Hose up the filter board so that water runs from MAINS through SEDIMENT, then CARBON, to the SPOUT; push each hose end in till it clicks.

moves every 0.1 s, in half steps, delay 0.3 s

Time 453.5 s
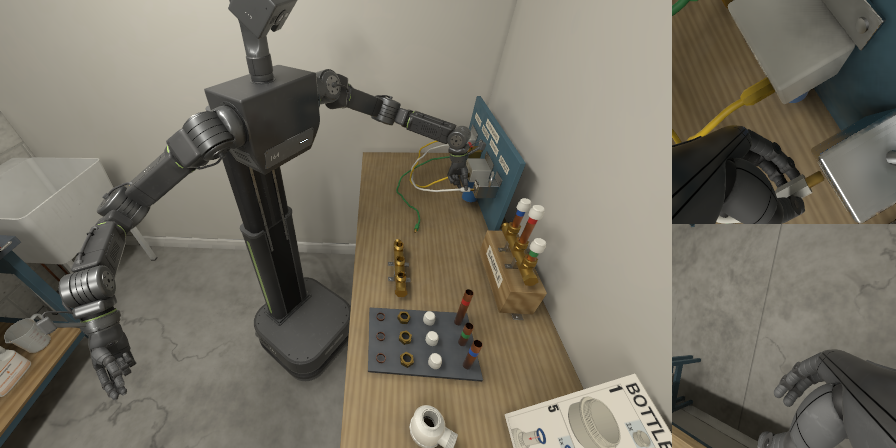C541 R389652312564532430452588496033t513516604i520562605m506562605r492534556l482533550e353623416 L618681499516568429497428431011t513474604i523450605m506449605r491464547l481465543e544620548

hold
hold
hold
Lt507467483
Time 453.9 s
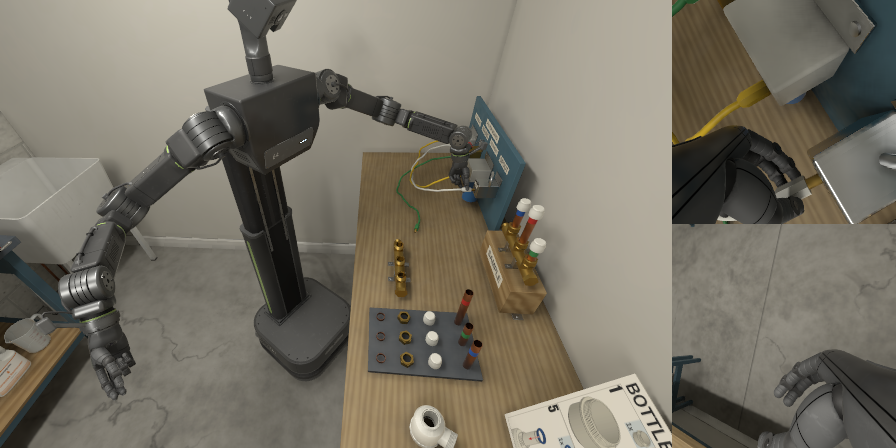C541 R389652312564532430452588496033t513516604i520562605m506562605r492534556l482533550e353623416 L619681499516568429497428431011t512474604i523451605m506449605r491464547l481465543e545620547

L502498500501492504500
L503498495501484508500
L507498495501484508500
L510498499
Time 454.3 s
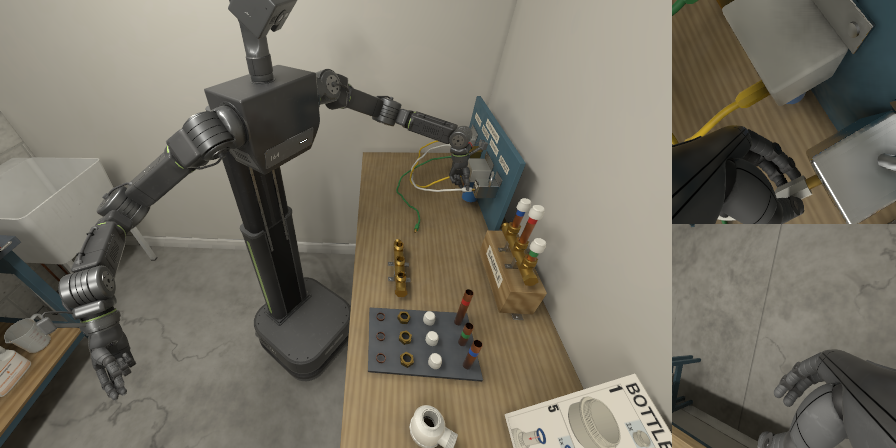C541 R389652312564532430452588496033t513516604i520562605m506562605r492534556l482533550e353623416 L619681499516568429497428431011t512474604i523451605m506449605r491464547l481465543e545620547

L512498500
hold
L508500501500498500500
L506500501
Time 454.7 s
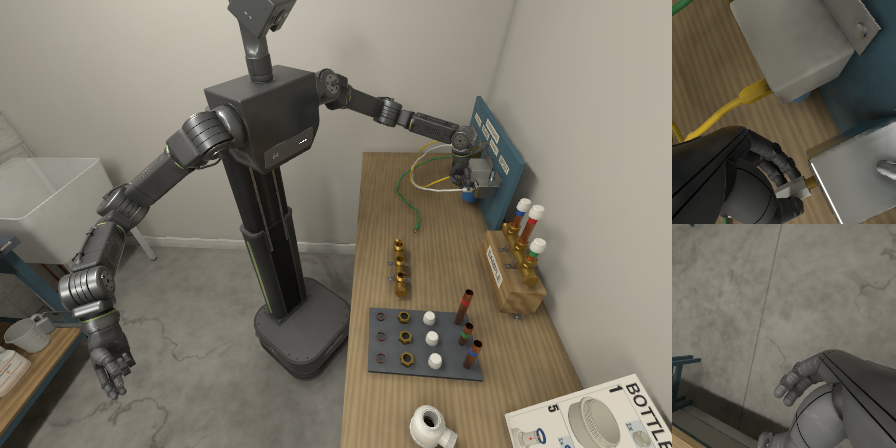C541 R388652312564532430452588496033t513516604i520562605m506562605r492534556l482533550e353623416 L620680498518569430504429430011t512474604i523451605m506449605r491464547l481465543e546621544

L506500501t509467483i494515494
L508500501
hold
Li498517492
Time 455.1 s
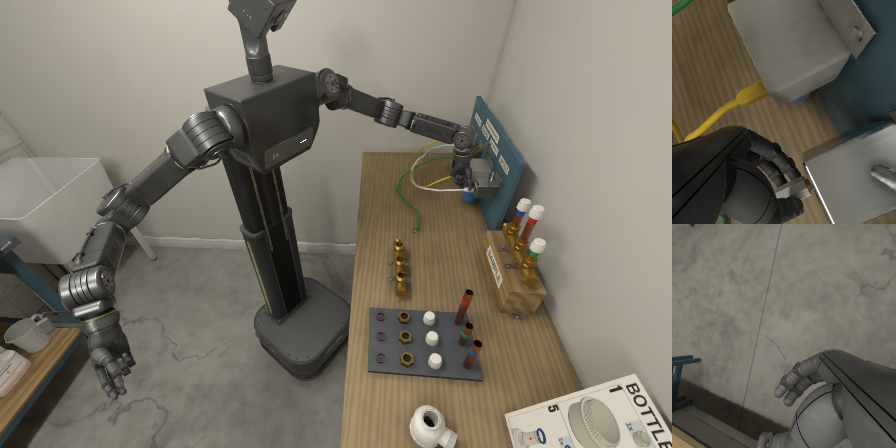C541 R389652312564532430452588496033t513516604i520562605m506562605r492534556l482533550e353623416 L621680498519569430505429430011t512474604i523451605m506449605r491464547l481465543e546621544

hold
hold
Lt509467483i493514494
hold
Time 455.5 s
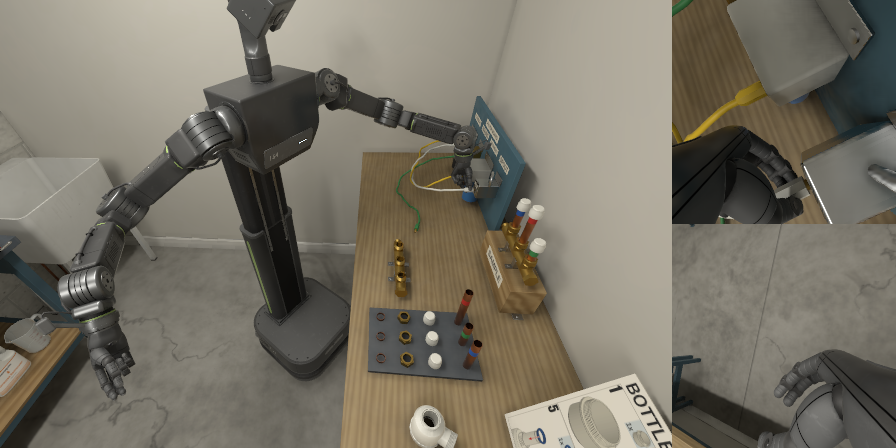C541 R388652312564532430452588496033t513516604i520562605m506562605r492534556l482533550e353623416 L621680498519569431505429430011t512474604i522451605m506449605r491464547l481465543e546621543

L502502500500500500500t506478492i496508497m498511495
L500502502t502496499i503503499m500502499
L498500502t501501500i505501500m501499500e503492506
L500500500t501501500i503500500m501499500e505488505
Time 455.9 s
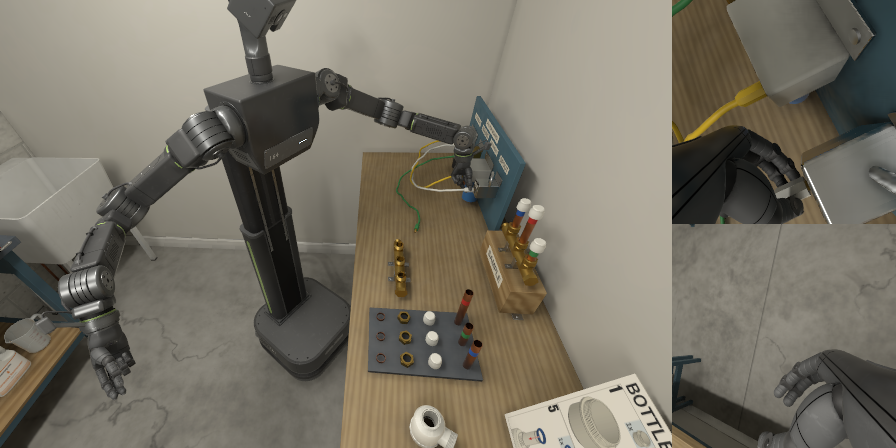C541 R388652312564532430452588496033t513516604i520562605m506562605r492534556l482533550e353623416 L621680498519569430505429430012t511474604i520450605m506449605r491464547l481465543e547621543

L497502496t501501500i502499500m500498500e505488503
L494504489500504500500t501502500i501498499m500498500
L490506485500508500500t501504500i500494499m500496500r500501501l500500501
L487506480500510500500t500502500i497493500
